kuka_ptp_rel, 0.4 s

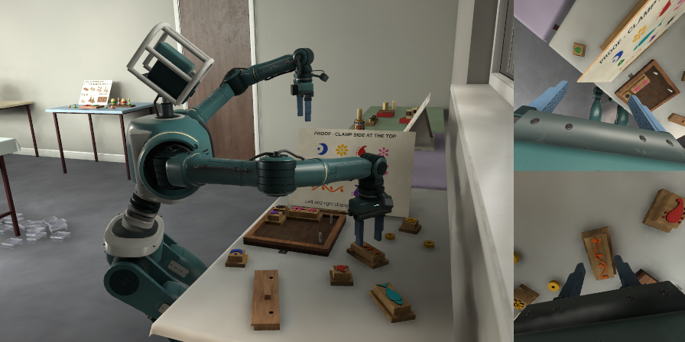R joints 95 43 -102 72 -83 83 -80, 561 -296 59, 0 0 -100, -94 -33 0, 54. L joints 127 33 -104 72 -63 106 -140, 503 211 324, 0 0 -100, 0 -100 0, 110. Torso joints 259. Base. Camera 145 -1306 580, 11 95 -29, 99 -13 -4

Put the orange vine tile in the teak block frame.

R: PTP_REL {A1 -0.59, A2 0.29, A3 -0.14, A4 0.56, A5 -0.33, A6 -0.69, A7 0.29}
